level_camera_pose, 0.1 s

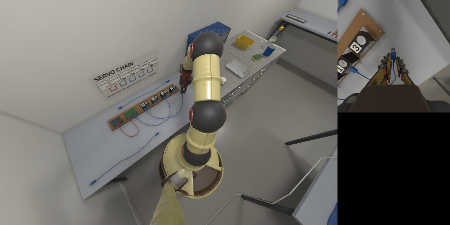R 135 827 663, 1 100 1, 100 -1 -10, 14. Base. Camera 1728, 0 88 47, 100 0 0
R534707416501600501600499490014 B500500500

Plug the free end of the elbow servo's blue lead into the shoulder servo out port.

R523707406499600501599500517000
